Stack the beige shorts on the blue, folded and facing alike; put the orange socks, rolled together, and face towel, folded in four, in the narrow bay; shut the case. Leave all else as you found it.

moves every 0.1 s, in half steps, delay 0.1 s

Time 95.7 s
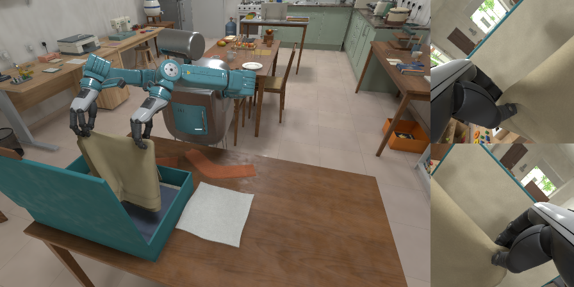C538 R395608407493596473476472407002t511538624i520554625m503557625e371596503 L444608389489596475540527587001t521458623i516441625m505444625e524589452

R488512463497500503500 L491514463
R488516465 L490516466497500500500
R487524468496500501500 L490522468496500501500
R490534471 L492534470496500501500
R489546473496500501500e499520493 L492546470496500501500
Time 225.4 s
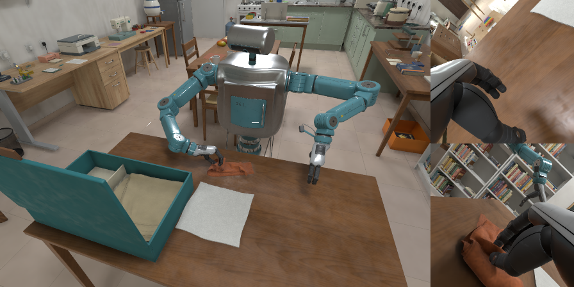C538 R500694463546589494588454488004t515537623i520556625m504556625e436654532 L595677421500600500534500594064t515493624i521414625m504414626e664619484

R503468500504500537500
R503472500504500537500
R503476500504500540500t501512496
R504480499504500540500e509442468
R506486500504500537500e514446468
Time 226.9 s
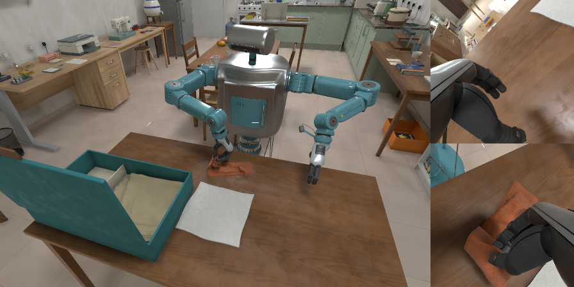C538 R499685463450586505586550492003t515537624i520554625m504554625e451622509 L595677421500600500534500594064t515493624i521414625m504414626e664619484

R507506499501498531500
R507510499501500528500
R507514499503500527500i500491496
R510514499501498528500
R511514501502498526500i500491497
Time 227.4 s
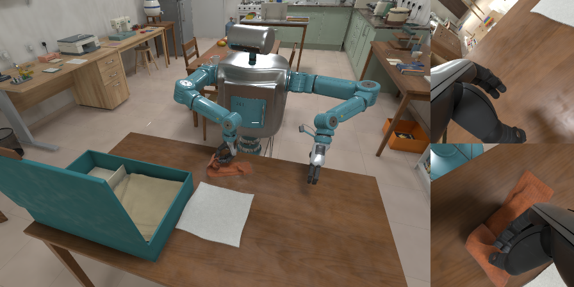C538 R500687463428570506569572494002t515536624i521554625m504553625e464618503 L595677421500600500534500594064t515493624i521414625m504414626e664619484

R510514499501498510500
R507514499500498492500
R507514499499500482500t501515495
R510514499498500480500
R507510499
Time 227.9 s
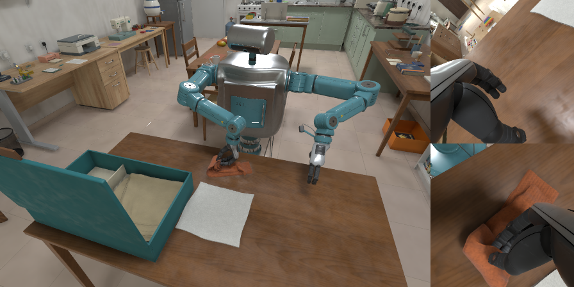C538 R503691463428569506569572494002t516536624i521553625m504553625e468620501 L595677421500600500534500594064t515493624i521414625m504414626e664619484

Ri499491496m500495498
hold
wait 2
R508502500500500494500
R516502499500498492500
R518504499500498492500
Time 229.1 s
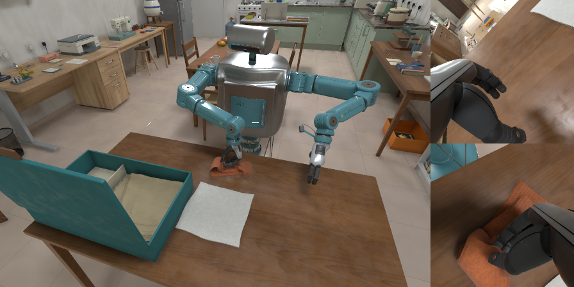C538 R508692462436577504576564495002t515537624i521554625m504553625e466623502 L595677421500600500534500594064t515493624i521414625m504414626e664619484

hold
R500500500499500499500
R501500499499500493500t501513496i499492497m501496498
R503502500499500484500t500507498i500498499m500500499
R503502500499500482500t500499500i500504500m500505500
R504502502498498480500t500498500i500504500m500505500
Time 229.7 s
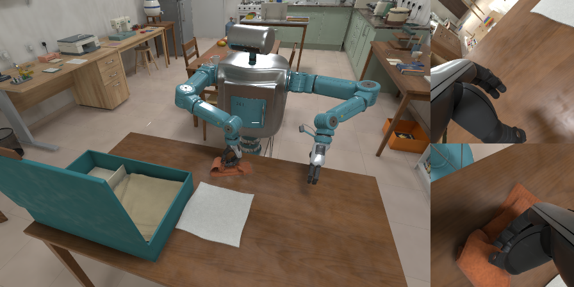C538 R508693462442581504581559495003t515537624i521555625m504555625e464624503 L595677421500600500534500594064t515493624i521414625m504414626e664619484

R507500499498498480500t500493500i500508500m500509500
R507500499499500482500t500495500i500505500m500504500e478506509
R508500500499500482500t500491500i500507500m500506500
R508500500498500480500t500494500i500503500m500503500
R513498499498500477500t500492500i500505500m500506500
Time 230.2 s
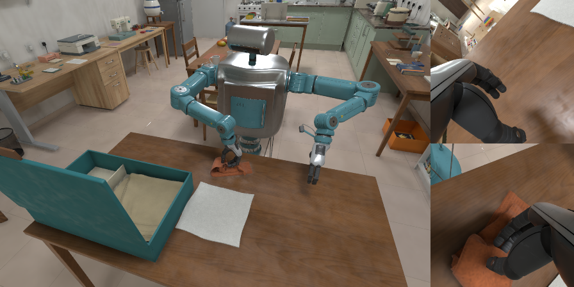C538 R511693462456590502590544495021t515528624i521564625m504564625e458626505 L595677421500600500534500594064t515493624i521414625m504414626e664619484

R513498499500500476500m500503500
R516498499501500475500t500493500i500505500m500505500
R518498499500500473500i500504500
R518496499498500474500t500494500i500505500m500505500
R518498499498500474500t501495500i500504500m500504500
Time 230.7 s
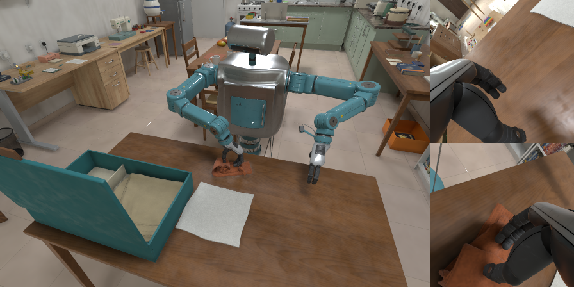C538 R516693462478597501597522494037t515519624i521570625m504570625e453632509 L595677421500600500534500594064t515493624i521414625m504414626e664619484

R517498498498500477500t501497500i500504500m500504500
R514498498500500479500t501500500i500504500m500504500
R514498501499500482500t500502500
R513498499499500482500t499500500i500503500m500504500e492514510
R513500499498500480500e492514510
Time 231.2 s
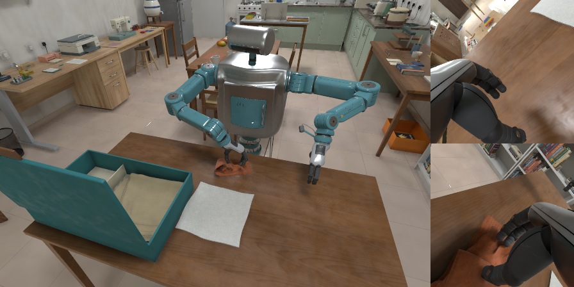C538 R521692462497600500600503494045t515516624i521576625m504576625e450637511 L595677421500600500534500594064t515493624i521414625m504414626e664619484

R511500498498500480500t500498500i500503500m500503500
R511500501499500482500i500502500
R510500499499500484500t500498500i500502500m500502500
R510502499499500487500
R508502500499500487500
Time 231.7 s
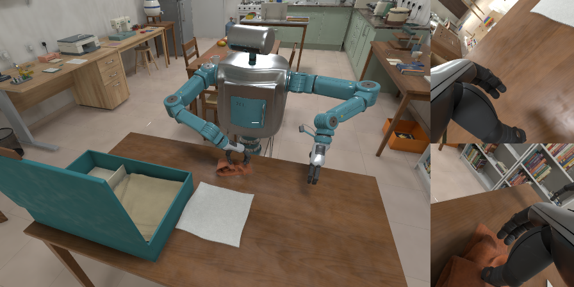C538 R524692461513599499599487494051t515514624i521579625m504580625e448642514 L595677421500600500534500594064t515493624i521414625m504414626e664619484

R506504500500500492500
hold
hold
hold
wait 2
R503486500499500496500t500499500i500501500m500501500
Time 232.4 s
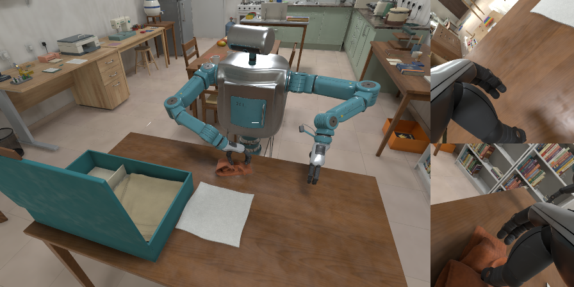C538 R525692461517598499598483494052t515513624i521580625m504581625e448645515 L595677421500600500534500594064t515493624i521414625m504414626e664619484

R504474502500500492500t500498500i500502500
R503468500499500490500m500501500
R503470500499500490500t500498500i500502500m500502500
R500470500499500490500
R497470500501500489500t500498500i500502500m500502500
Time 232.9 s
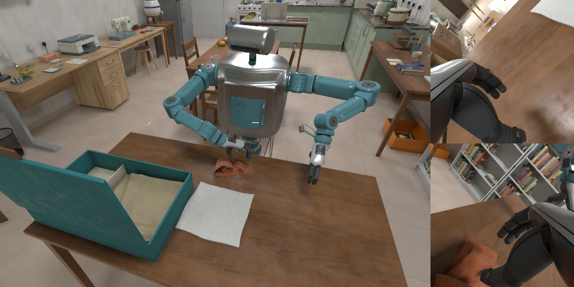C538 R526685461525597498597475494056t515511624i521582625m504582625e447644516 L595677421500600500534500594064t515493624i521414625m504414626e664619484

R489470499501500489500
R479472500501500486500t500498500i500502500m500502500
R463474501499500484500
R449476503499500484500t500498500i500502500e469504531
R436476504499500484500e466502534
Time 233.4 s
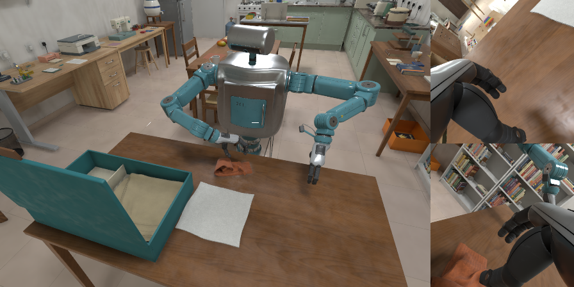C538 R521678462536593498593464494061t515509624i521584625m504585625e443646519 L595677421500600500534500594064t515493624i521414625m504414626e664619484

R433476504499500484500e470504533
R456486502
R483496502
R500500500500500500500
hold
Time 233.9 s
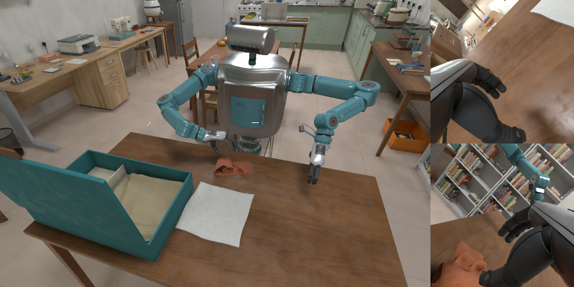C538 R510674462544590497590456495062t515508624i521585625m504585625e437646526 L595677421500600500534500594064t515493624i521414625m504414626e664619484

R500500500
R496506501501500501500t500498500i500502500m500503500
R489518499500498506500
R485526498501496510500t500496500i500504500m500504500
R485528498501496510500
R489526499501496510500t500496500i500504500m500504500
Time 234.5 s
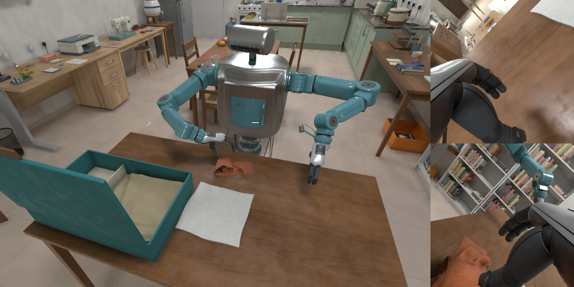C538 R508677462541591498591459496067t515506624i521588625m504588625e438647525 L595677421500600500534500594064t515493624i521414625m504414626e664619484

R492526500501498510500
R496526498501498507500
R500526500
R501526501
R500526500499500501500
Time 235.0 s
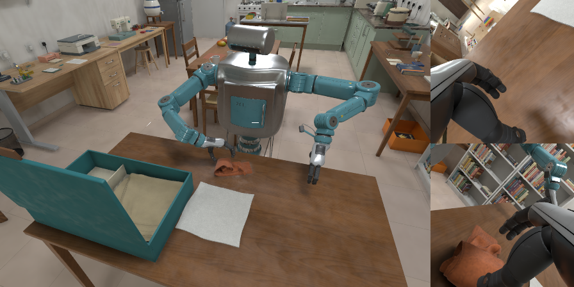C538 R506684462535594500594465497074t515502624i521591625m504592625e439648524 L595677421500600500534500594064t515493624i521414625m504414626e664619484

R500526500
R501524499
R503524500e503504500
R503524500
R500518500
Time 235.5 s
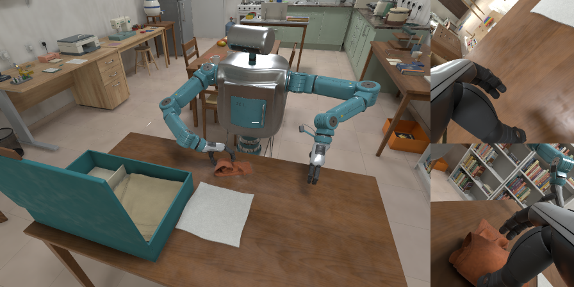C538 R507691462534594499594466498074t515502624i521591625m504592625e440650525 L595677421500600500534500594064t515493624i521414625m504414626e664619484

R500510500
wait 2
Rt501499500
Rt501504500i500496500m501496500
R503502500i500497500m501499500
R503504500t500509500i500494500m500497500
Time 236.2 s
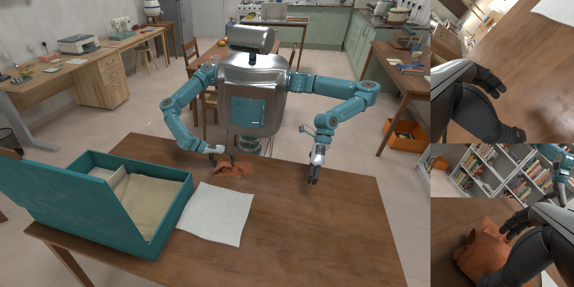C538 R507693462534594499594466498074t515502624i521591625m504591625e441651525 L595677421500600500534500594064t515493624i521414625m504414626e664619484

R503506500t500505500i500495500m500495500
R503506500t500505500i500494500m500492500
R503506500t500505500i500494500m500495500
R503504500i500495500m500495500
R503504500t500504500i500495500m500495500
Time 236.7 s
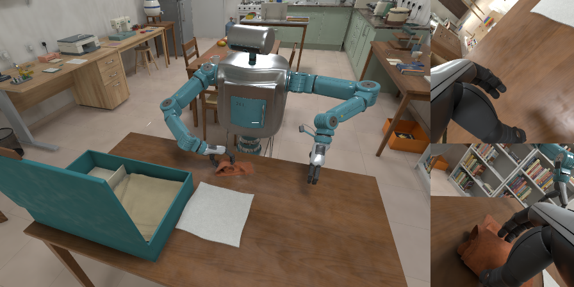C538 R507694462534594499594466498057t516511624i521582625m504583625e441652525 L595677421500600500534500594064t515493624i521414625m504414626e664619484

R503504500t500507500i500495500m500492500
R503504500t500510500i500495500
Rt500511500i500493500m500493500
R501504499t500509500i500495500
Rt500504500i500493500m500493500
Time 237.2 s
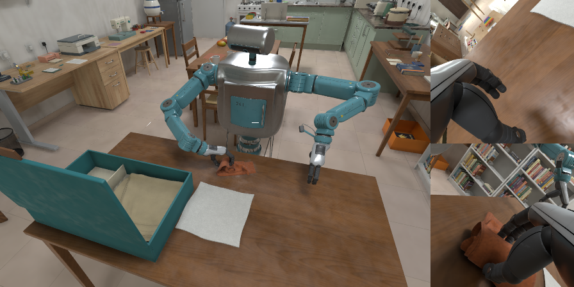C538 R508695462534594499594466498038t516521624i521574625m504574625e441652524 L595677421500600500534500594064t515493624i521414625m504414626e664619484

R501502501t500503500m500490500
R501502501t499503500i500495500m500495500
Rt499504500i500495500m500495500
Rt500505500i500495500m500496500
Rt500503500i500498500m500499500
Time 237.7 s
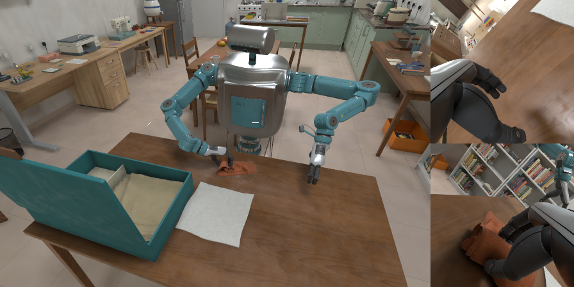C538 R508696462534594499594466498026t515526625i521566625m504566626e442653524 L595677421500600500534500594064t515493624i521414625m504414626e664619484

Rt500508499i500495499m500496499
Rt501514496i500491497m500494497
Rt501517495i499489497m500492498
Rt501515495i499490497m500493498
R500502500
hold
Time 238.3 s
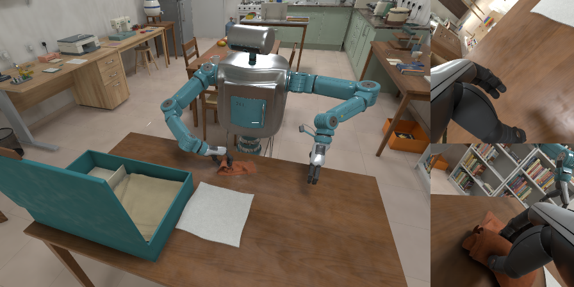C538 R508696462534594499594466498014t515533623i521561625m504562625e442653524 L595677421500600500534500594064t515493624i521414625m504414626e664619484

hold
hold
Rt502513496
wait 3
R499486499502500511500
R499470499502502523500
R501462499500500527500
R501466499499500525500
R501472499500500524500
